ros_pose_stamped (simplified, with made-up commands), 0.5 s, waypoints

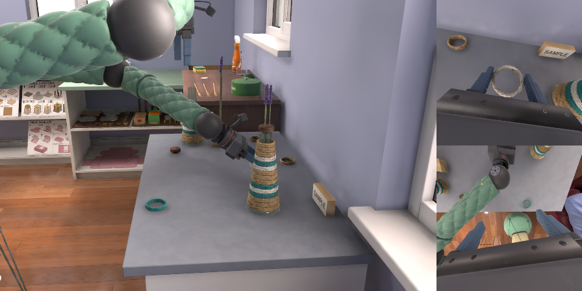R 740 -4 414, 0 0 -100, 0 -100 0, 110. L 987 -37 76, 78 -26 -57, -32 -95 0, 65. Base. Camera 462 -1205 574, 29 90 -33, 95 -31 0
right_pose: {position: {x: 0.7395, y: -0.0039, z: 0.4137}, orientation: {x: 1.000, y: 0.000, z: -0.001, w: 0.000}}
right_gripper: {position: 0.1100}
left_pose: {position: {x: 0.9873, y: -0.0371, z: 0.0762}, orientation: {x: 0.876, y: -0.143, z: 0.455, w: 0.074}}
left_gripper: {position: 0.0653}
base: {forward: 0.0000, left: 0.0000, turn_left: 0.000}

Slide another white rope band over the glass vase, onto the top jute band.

right_pose: {position: {x: 0.7398, y: -0.0023, z: 0.4137}, orientation: {x: 1.000, y: 0.000, z: -0.001, w: 0.001}}
left_pose: {position: {x: 0.9454, y: 0.1315, z: 0.1681}, orientation: {x: 0.877, y: -0.127, z: 0.458, w: 0.067}}
left_gripper: {position: 0.0570}
